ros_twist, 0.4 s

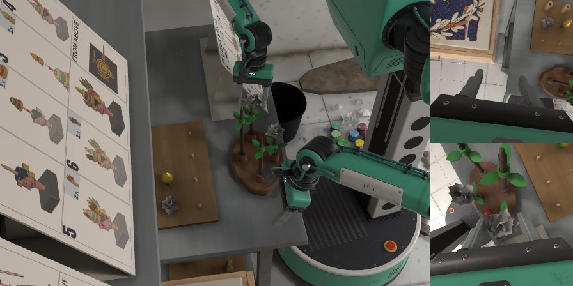R 378 -52 216, 13 27 -96, 90 -43 0, 60. L 454 361 309, 39 -8 -92, -21 -98 0, 66. Camera 728 1007 1467, -13 -60 -79, -96 27 -5

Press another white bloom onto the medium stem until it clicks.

right_twist: {linear: {x: 0.000, y: 0.000, z: -0.014}, angular: {x: -0.01, y: 0.00, z: 0.00}}
right_gripper: {position: 0.085}
left_twist: {linear: {x: 0.000, y: 0.000, z: 0.000}, angular: {x: 0.00, y: 0.00, z: 0.00}}
left_gripper: {position: 0.066}
